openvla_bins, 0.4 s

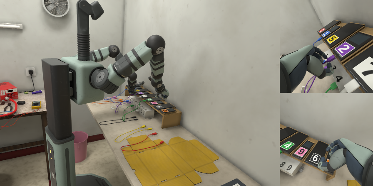R 144 33 1277, -25 64 72, 93 -5 37, 14, tips 14 21 91, 14 58 92, 5 36 63, -8 34 55. L -49 20 1564, 24 84 49, 45 35 -82, 8, tips 14 -24 90, 15 -55 92, 6 -36 62, -8 -33 55. Base. Camera 647, 8 -94 -33

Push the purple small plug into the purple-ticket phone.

128 128 128 128 128 128 43 128 128 128 128 128 128 128 128 128 128 128 128 125 130 126 134 134 108 27 128 128 128 128 128 128 127 128 129 128 128 128 128 128 128
